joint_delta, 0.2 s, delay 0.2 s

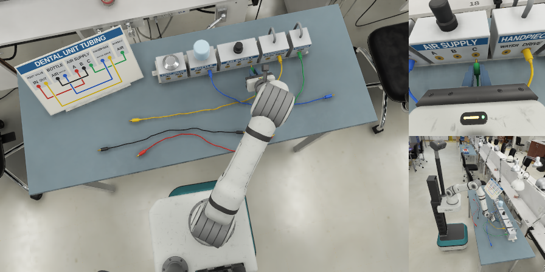R joints 35 54 107 -52 -37 19, 639 -280 55, 77 4 -64, 5 -100 -1, 14. Torso joints 524. Base. Camera 108 18 1367, 21 -3 -98, -16 -99 0

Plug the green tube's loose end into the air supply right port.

R490509484519499496486
